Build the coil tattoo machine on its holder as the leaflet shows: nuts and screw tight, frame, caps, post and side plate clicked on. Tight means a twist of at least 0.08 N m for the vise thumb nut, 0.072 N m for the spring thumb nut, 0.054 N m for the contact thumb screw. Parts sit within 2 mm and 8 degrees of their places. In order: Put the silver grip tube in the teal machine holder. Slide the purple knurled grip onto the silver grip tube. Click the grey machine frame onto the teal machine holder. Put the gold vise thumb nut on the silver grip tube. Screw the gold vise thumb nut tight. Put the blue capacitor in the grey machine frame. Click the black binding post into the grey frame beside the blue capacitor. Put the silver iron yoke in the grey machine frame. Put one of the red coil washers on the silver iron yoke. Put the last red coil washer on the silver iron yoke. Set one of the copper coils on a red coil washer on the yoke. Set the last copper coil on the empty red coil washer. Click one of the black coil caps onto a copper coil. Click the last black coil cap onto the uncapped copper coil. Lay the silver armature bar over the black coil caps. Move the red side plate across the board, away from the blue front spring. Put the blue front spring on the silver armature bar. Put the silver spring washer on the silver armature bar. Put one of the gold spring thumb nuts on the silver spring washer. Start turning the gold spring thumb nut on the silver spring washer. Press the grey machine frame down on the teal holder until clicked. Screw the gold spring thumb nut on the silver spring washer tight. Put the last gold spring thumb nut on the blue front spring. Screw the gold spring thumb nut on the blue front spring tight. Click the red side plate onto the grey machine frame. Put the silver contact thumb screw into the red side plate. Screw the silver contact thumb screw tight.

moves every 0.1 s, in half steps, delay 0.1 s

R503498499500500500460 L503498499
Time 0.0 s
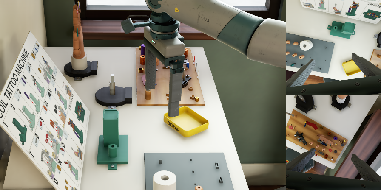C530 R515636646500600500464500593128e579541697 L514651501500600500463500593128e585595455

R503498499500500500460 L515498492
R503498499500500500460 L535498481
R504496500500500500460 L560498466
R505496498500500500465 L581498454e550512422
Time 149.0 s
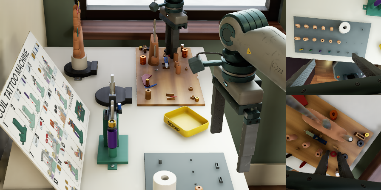C530 R530690648500600500460500592027e595582686 L547650451500600500475500597128e598597384

R501496498500500500497
hold
R501498498500500500497
hold
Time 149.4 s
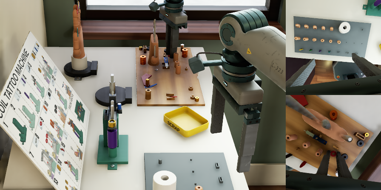C530 R530690648500600500460500592020e595582686 L547650451500600500475500597128e598597384

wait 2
R503496499500500500496
R503494499
R503478499
R501462498
R502448496
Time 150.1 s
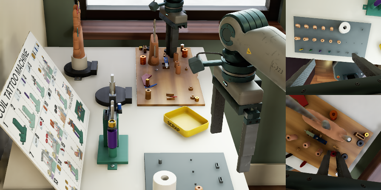C530 R530689648500600500460500592020e596581686 L547650451500600500475500597128e598597384

R504444491500498500500
R506442483500496500500
R505442467500492500500
R502438439500486500500
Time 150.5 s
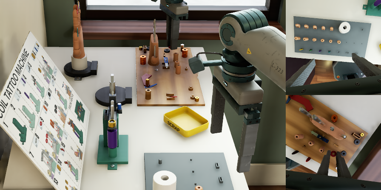C530 R531680647500600500459500591020e598577687 L547650451500600500475500597128e598597384

R499440413500482500500
R489450402500476500500
R478464401500472500500
R467474396501470498500
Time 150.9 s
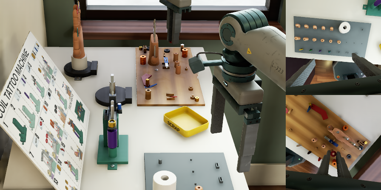C530 R530670634499600500450499587020e594580685 L547650451500600500475500597128e598597384

R461476386500470500500
R458476378500470500500
R457474376500470500500e398558430
R457474376500472500500e396552420
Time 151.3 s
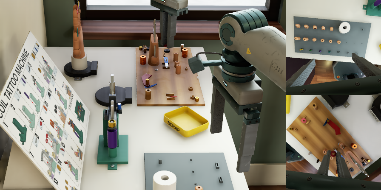C530 R523665615500600500435500576020e580592678 L547650451500600500475500597128e598597385

R456474378500472500500
R457476376500470500500
R457476376499470502500
R457474376499470502500
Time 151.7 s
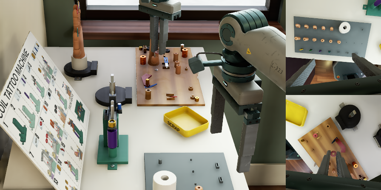C530 R515661593500600500422500563020e562600663 L547650451500600500475500597128e598597385

R456474378499472502500
R456474378500470500500
R457474376500470500500e422500384
R457474376499470502500e427476388
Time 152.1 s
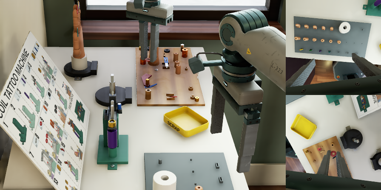C530 R507657571501600500412501548020e547604644 L547651451500600500475500597128e598597384

R456474378499472502500e433468389
R456474378499472502500e440472383
R456474378499470502500
R456474378499470502500
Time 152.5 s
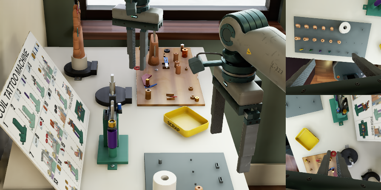C530 R498653549501600500405501531020e535600624 L547651451500600500475500597128e598597384

R456474378499470502500
R456474378499472502500
R459478381498472504500
R463488396498474504500
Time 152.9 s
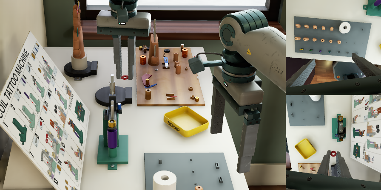C530 R490649527501600500401501513020e527596601 L547651451500600500475500597128e598597384

R470504418498478504500
R480524449499486502500
R489536473
R495530491
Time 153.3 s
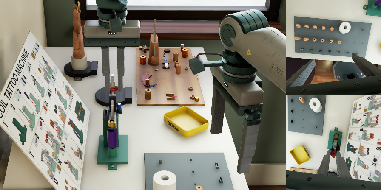C530 R484649510501600500400501499020e525594584 L547651451500600500475500597128e598597384

hold
hold
hold
hold
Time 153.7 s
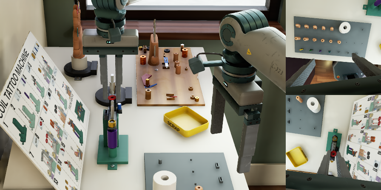C530 R483653509500600500400500498020e526596582 L547651451500600500475500597128e598597384

hold
R503500504
hold
hold
R503498504
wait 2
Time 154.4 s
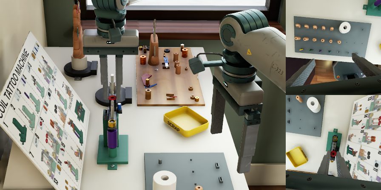C530 R483653509500600500400500498020e526596583 L547651451500600500475500597128e598597384

hold
R501500503
R501504503
R501508503
R503510504
R503510504
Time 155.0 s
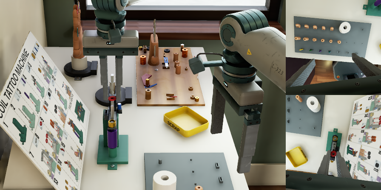C530 R483654509500600500400500498020e526596583 L547651451500600500475500597128e598597384

R503508504
R502506501
R502506501
R502506501
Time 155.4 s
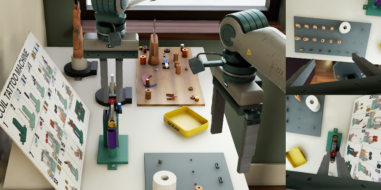C530 R483656510500600500400500498020e526597583 L547651451500600500475500597128e598597384

R504510502
R504510502
R502512501
R502510501
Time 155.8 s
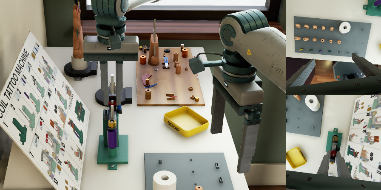C530 R483658509500600500400500498020e526598583 L547651451500600500475500597128e598597384

R502512501
R502510501
R502512501
R502510501
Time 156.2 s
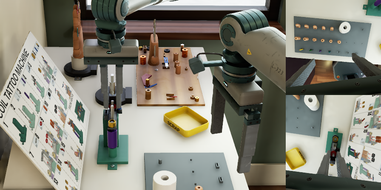C530 R483660509500600500400500498020e527600583 L547651451500600500475500597128e598597384

R502512501
R502510501
R504510502
R504508502
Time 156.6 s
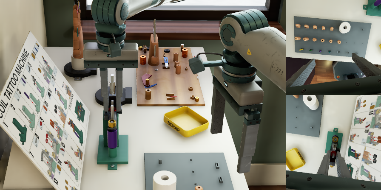C530 R483662509500600500400500498020e527601583 L547651451500600500475500597128e598597384

R502506501
R502504501
hold
R502500501
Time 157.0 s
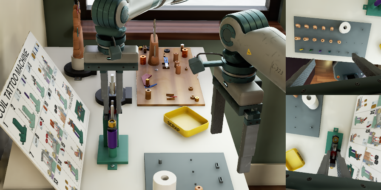C530 R483664509500600500400500498020e527602583 L547651451500600500475500597128e598597384

hold
hold
R502498501500500500510
R502498501500500500508
hold
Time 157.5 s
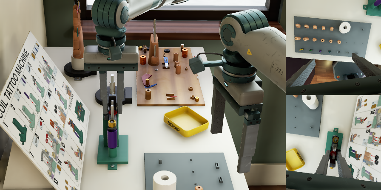C530 R483664509500600500400500498030e527602583 L547651451500600500475500597128e598597384

hold
R503488504e498490499
R503468504e496478500
R501446503
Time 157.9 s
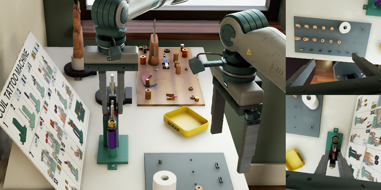C530 R484664509500600500400500498028e527601583 L547651451500600500475500597128e598597384

R502434501
R505430509
R511432519
R519448535496500500500
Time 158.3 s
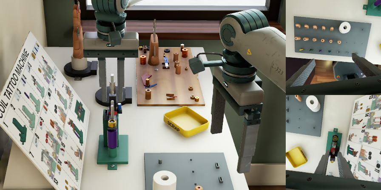C530 R483654510500600500400500498028e526596583 L547651451500600500475500597128e598597384

R526476552488502501500
R532504573482502500500
R541526588478502499500
R545536596478502499500
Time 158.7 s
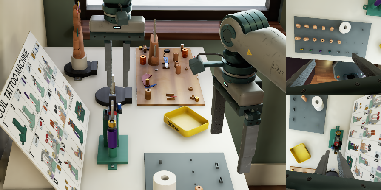C530 R487648518499600495400499499028e527596596 L547651451500600500475500597128e598597384

R548540600477504498500
R551542599476504500500
R552544597473504501500e574536648
R556546593471502500503
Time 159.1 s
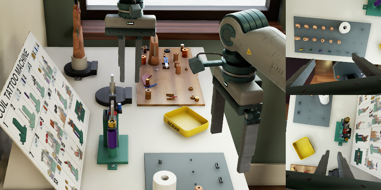C530 R495655535499598480400499501028e535605622 L547651451500600500475500597128e598597384

R559548590472502498500
R564552585476502500500
R566556582478502499500
R570558577480502500500
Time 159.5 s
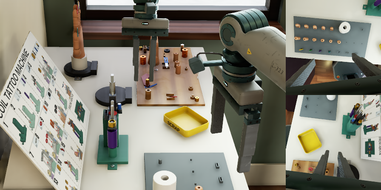C530 R505664551498593465400499503031e551609647 L547650451500600500475500597128e598597384

R572560572482502500500
R575562566483502499500
R574562559485502499500
R566554548485502499500
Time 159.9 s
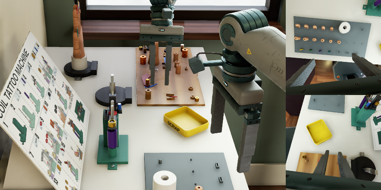C530 R518675564497589454400499505031e569609665 L547650451500600500475500597128e598597384

R555542534488502501500
R536526521491502500500
hold
R508504502
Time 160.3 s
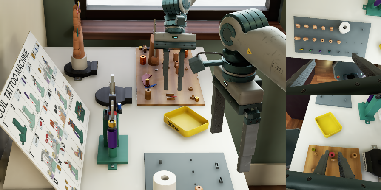C530 R527683572496585447400499506031e580606673 L547650451500600500475500597128e598597384

hold
hold
hold
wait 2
R502498496
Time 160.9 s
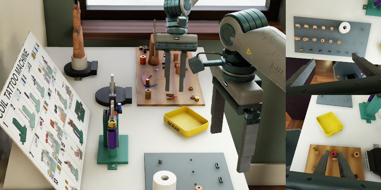C530 R528684572497585447400500506031e580606674 L547650451500600500475500597128e598597385

hold
R502498496
hold
hold
hold
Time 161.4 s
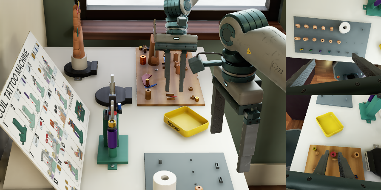C530 R528684572497585447400500506031e580606673 L547650451500600500475500597128e598597385

R501500498
R502504496
R501508494
R502510492
R502510492
R502508492
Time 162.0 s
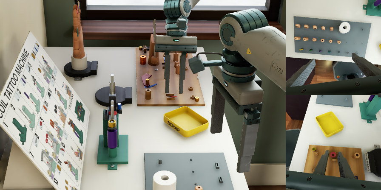C530 R528686571497585447400500506031e580608673 L547650451500600500475500597128e598597384

R503506495
R502504496
R504502497
R502502496
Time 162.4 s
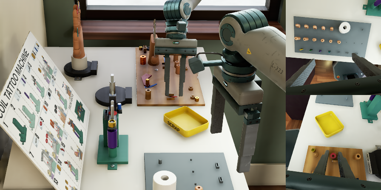C530 R528687570497585447400500506031e579609672 L547650451500600500475500597128e598597384

R502502496
hold
R503500499
R503500499
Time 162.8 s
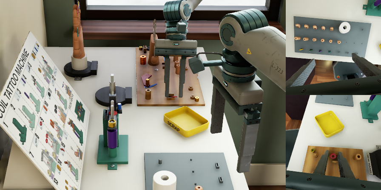C530 R528688569497585447400500506031e579609672 L547650451500600500475500597128e598597384

hold
hold
hold
R503498499500498500497
R503498499500498500496
